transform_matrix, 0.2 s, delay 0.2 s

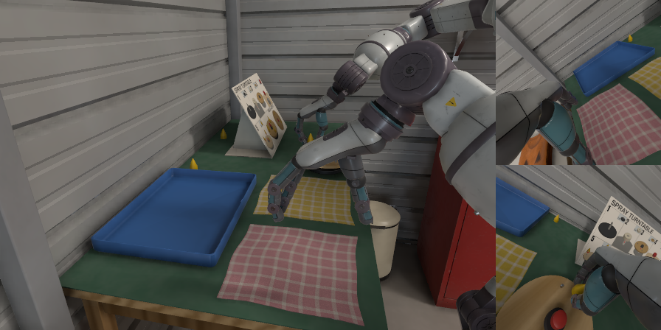R 527 -483 906, 0 0 -100, 90 -44 0, 20, tips 21 38 153, 29 78 154, 6 78 153. L 609 158 996, 0 1 -100, -98 21 0, 119, tips 22 14 152, 30 -130 154, 6 -130 154. Base. Camera 716 654 1290, 3 -92 -38, -100 -2 -3
right matrix: 0.435 0.900 -0.003 0.527 0.900 -0.435 -0.004 -0.483 -0.005 -0.001 -1.000 0.906; gripper: 0.020; thumb: 0.021 0.038 0.153; index: 0.029 0.078 0.154; middle: 0.006 0.078 0.153
left matrix: -0.207 -0.978 -0.001 0.609 -0.978 0.207 0.009 0.158 -0.009 0.002 -1.000 0.996; gripper: 0.119; thumb: 0.022 0.014 0.152; index: 0.030 -0.130 0.154; middle: 0.006 -0.130 0.154
base: 0.000 0.000 0.000

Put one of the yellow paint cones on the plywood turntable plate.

right matrix: 0.435 0.900 0.002 0.535 0.900 -0.435 -0.005 -0.474 -0.004 0.004 -1.000 0.907; gripper: 0.005; thumb: 0.022 0.045 0.152; index: 0.030 0.073 0.153; middle: 0.006 0.077 0.153
left matrix: -0.207 -0.978 0.000 0.609 -0.978 0.207 0.008 0.158 -0.008 0.002 -1.000 0.997
